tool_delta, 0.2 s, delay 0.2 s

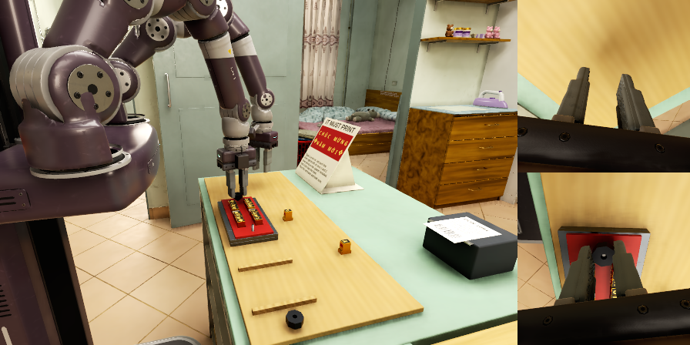R -59 314 756, 0 100 0, 89 0 46, 24. L 9 301 935, -1 100 0, -83 -1 56, 33. Base. Camera 375, 0 32 95, 100 0 0

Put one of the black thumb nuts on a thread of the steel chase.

R499499503500500500512 L500500500 B500500500
